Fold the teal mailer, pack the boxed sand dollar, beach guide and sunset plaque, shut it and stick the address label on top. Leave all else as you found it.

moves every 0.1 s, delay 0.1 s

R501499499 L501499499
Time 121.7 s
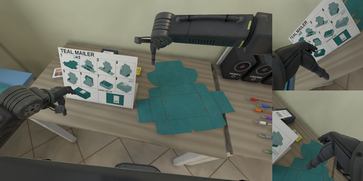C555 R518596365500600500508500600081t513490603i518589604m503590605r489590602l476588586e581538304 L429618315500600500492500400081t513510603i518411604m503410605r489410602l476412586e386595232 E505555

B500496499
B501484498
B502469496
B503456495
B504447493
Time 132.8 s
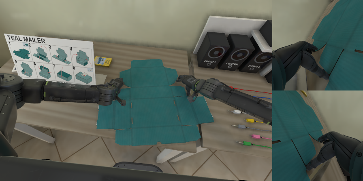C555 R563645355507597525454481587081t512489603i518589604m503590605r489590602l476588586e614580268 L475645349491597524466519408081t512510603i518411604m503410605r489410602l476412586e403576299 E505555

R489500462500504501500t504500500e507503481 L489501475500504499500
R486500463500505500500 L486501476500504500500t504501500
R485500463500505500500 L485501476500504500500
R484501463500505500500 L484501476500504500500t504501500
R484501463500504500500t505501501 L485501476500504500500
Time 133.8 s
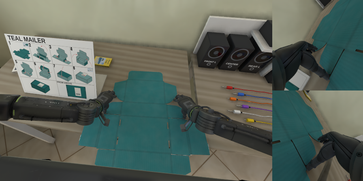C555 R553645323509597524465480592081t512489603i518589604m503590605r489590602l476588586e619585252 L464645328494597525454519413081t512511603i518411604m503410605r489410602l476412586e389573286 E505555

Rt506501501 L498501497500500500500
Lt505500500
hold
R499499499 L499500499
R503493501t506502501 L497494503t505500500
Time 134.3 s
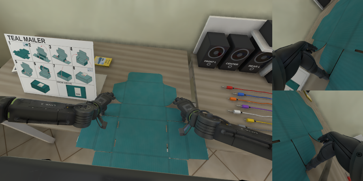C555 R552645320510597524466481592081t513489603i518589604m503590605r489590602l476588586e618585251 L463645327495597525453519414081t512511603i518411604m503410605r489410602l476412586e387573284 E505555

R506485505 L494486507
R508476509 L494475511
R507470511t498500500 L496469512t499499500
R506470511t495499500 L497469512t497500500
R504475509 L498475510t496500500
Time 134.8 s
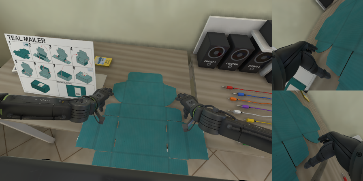C555 R554638323510597524467481592081t518490604i518589604m503590605r489590602l476588586e621581252 L461638330495597525453520414081t516511603i518411604m503410605r489410602l476412586e385568283 E505555

R502485506 L498484506
R501492502
hold
R500499499
hold
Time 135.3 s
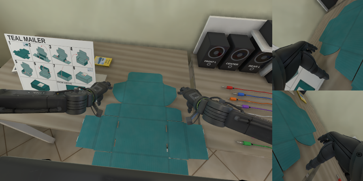C555 R555631326510597524467481592081t513490603i518589604m503590605r489590602l476588586e621578253 L461631333495597525453520414081t512511603i518411604m503410605r489410602l476412586e384565283 E505555

hold
hold
R500500499 L500500500
R501501500
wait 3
L499500499 B499500500
B493500500
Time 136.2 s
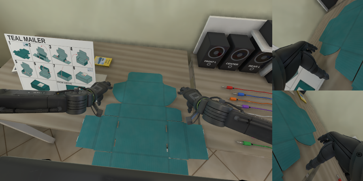C555 R556632326510597524467481592081t513490603i518589604m503590605r489590602l476588586e621578253 L461631333495597525453520414081t512511603i518411604m503410605r489410602l476412586e384565283 E505555

B481499501
B467499501
B455499501
L500497495 B446499501
B440498502
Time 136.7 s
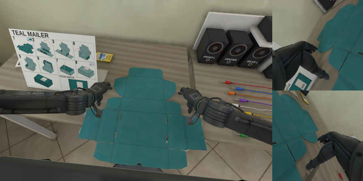C556 R555632325510597523467481592081t513490603i518589604m503590605r489590602l476588586e621578251 L461631332495597525453519414081t512511603i518411604m503410605r489410602l476412586e384565281 E505555

B439498502
B441498501
B446498501
B454499501
B466499501
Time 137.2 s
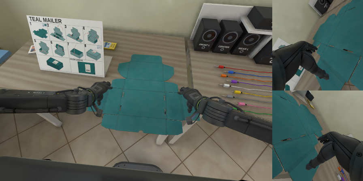C555 R556631326510597524467480592081t513490603i518589604m503590605r489590602l476588586e621579252 L461631334495597525453520414081t512511603i518411604m503410605r489410602l476412586e384565281 E505555

B479499501
B492500501
hold
hold
hold
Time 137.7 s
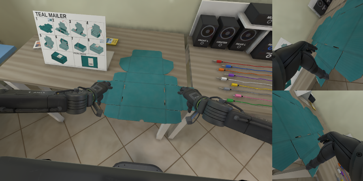C555 R556631326510597524467481592081t513490603i518589604m503590605r489590602l476588586e621579254 L461631334495597525453520414081t512511603i518411604m503410605r489410602l476412586e384565283 E505555

hold
hold
hold
hold
hold
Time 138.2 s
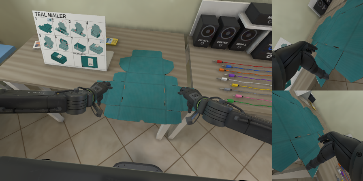C555 R556631326510597524467481592081t513490603i518589604m503590605r489590602l476588586e621578253 L461631333495597525453520414081t512511603i518411604m503410605r489410602l476412586e384565283 E505555

hold
hold
R502501512503496503500t499508501i500497501m500497500r500497500l500498501 L513501500
R504503527505492506500t499509501i500491501m500491500r500491500l500494503 L528502501500501499500
R507505541507489509500t500508501i500490501m500490500r500490500l500493504 L545504503499502499500
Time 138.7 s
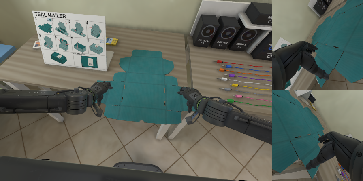C555 R556632327509597525466480592081t513491604i518589604m503589605r489589602l476587586e622578253 L462631333495597525453520414081t512511603i518411604m503410605r489410602l476412586e385565284 E505555

R508505547508487510500t500504500i500495500m500495500r500495500 L554505504499503498500e540515538
R508505549509486511500i500501500m500500501r500497500l500499500 L560505504499503498500
R508505549510486512500t500509500i500498500m500499500l500499501 L561504504500503498500
R508504549510486512500t500501500i500498500m500498500 L562504503500503498500
R507504550510486512500t500505500i500497500 L562505503500503498500e553516527
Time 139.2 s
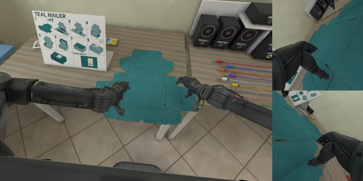C555 R558635347488593535453464581067t513501604i518580606m503581606r490580602l476581589e619579259 L485634335498597524450519415081t512511603i518411604m503410605r489410602l476412586e402573299 E505555

R508504551510487511500t500496500i500501500 L561507503499503498500e554514523
R509503550510487511500i500501500m500499500 L556509504499503498500e551513517
R508503541511489511500 L540518502e538515508
R505504528513491511500 L521526500
R502506513514495512500 L507528499
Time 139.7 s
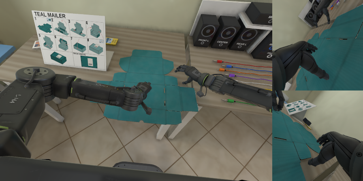C556 R560637370463583543447444563066t513501605i518579606m503579605r490579602l476580590e609573279 L511638337501598522447519417081t512511603i518411604m503410605r489410602l476412586e424580308 E505555

R498507502514498511500 L501523499
R490505498509500508500 L499514499
R482502499 L498507499
R476498502
R475494503499501499500 L498503500499500499500t502499500
